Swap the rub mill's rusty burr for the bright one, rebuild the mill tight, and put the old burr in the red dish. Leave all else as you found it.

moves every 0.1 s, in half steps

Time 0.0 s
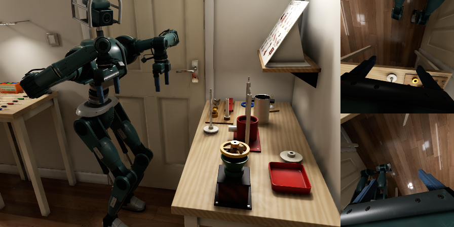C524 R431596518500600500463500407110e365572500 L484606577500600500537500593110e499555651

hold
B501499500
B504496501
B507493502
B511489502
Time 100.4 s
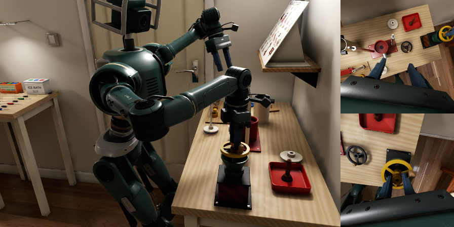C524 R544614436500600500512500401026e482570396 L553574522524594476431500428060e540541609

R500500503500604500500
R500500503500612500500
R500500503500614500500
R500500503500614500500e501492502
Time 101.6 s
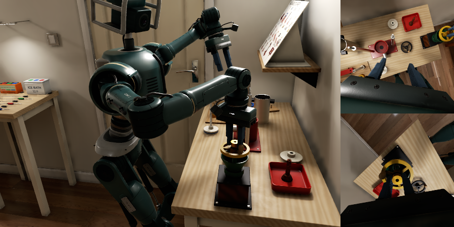C524 R544614435500600499433500574025e481568395 L553574522525594476431500428060e540541609

R502500503500614500500
R502502503500612500500
R502502503502612499500e501492502
R502502503502614499500
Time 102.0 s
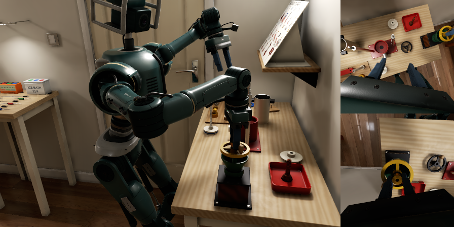C524 R544614436500600500510500600025e481567395 L553574522524594476431500428060e540541609

R502502503500614500500
R502502503500614500500
R502502503502614499500
R501502502502614499500
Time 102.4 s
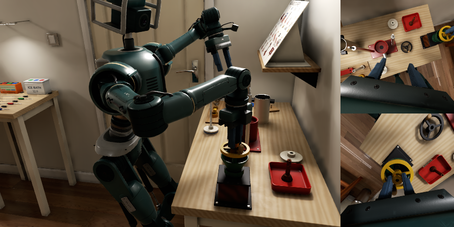C524 R544614436500600500581500559025e481567395 L553574522524594476431500428060e540541609

R501502502500612500500e501492502
R501502502501612502500
R501502502502614499500
R501502502500606500500
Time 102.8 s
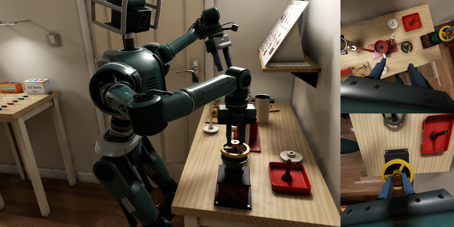C524 R544614436500600500598500479025e481566395 L553574523524594476431500428060e540541609

R501502502501566502500
hold
R501502502500504500500
hold
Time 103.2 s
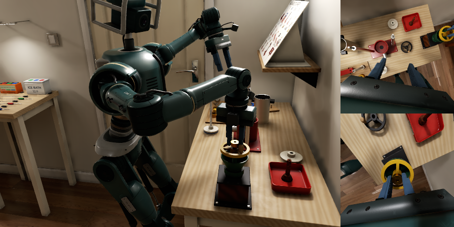C524 R544614436500600500587500451025e481566395 L553574523524594476431500428060e540541609

hold
R500502500500482500510
R500502500500462500506
R500500500500432500500
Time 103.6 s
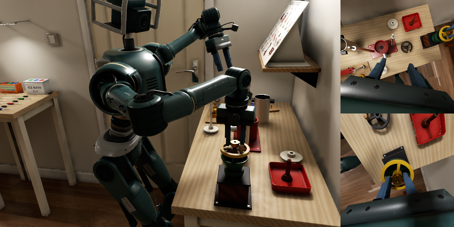C524 R544615436500600500593500463031e481567395 L553574523524594476431500428060e540541609

R500498500500404500500e500498500
R500500500500392500500
R500500500500392500500
R499500498500392500500
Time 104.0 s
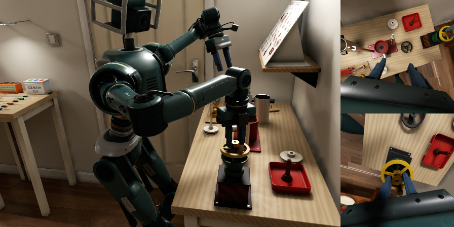C524 R544615436500600500596500527031e481567395 L553574523524594476431500428060e540541609

R500500500502390499500
R500500500502390499500e496498498
R500500500499390498500
R500500500499390498500
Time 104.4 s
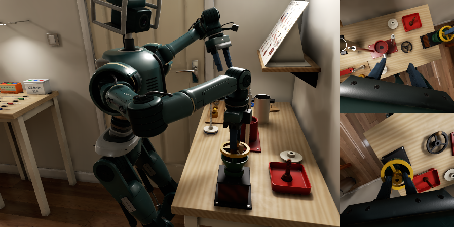C524 R544615436500600500546500589031e481567395 L553574523524594476431500428060e540541609

R500500500500392500500
R500500500500392500500
R500500500500390500500
R500500500500390500500e500498500
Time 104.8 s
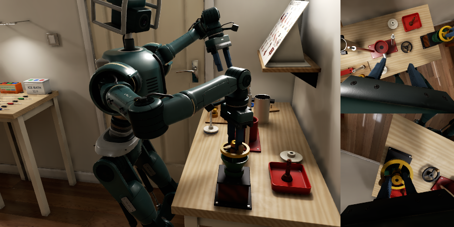C524 R544615436500600500458500591031e481568395 L553574523524594476431500428060e540541609

R500500500500390500500
R500500500502390499500
R500500500502392499500
R500500500499392498500
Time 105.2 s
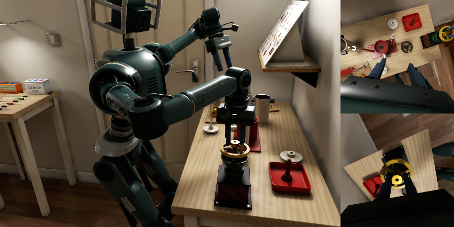C524 R544615436500600500405500532031e481569395 L553574523524594476431500428060e540541609

R500500500499390498500e501494502
R500500500500390500500
R500500500500392500500
R500500500500390500500
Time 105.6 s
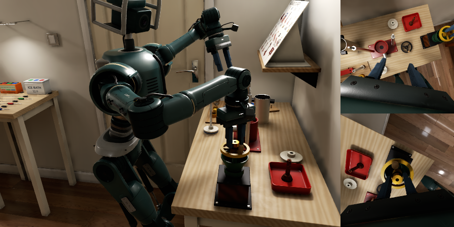C524 R544614436500600500412500453031e481569395 L553574523524594476431500428060e540541609

R500500500500390500500
R500500500500392500500
R500500500500390500500e500498500
R500500500500390500500
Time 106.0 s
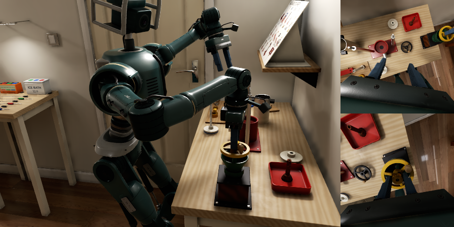C524 R544615436500600500474500403031e482569395 L553574523524594476431500428060e540541609

R500500500500406500469
R500500500500482500500
R501500502502564499500
R501500502500606500500
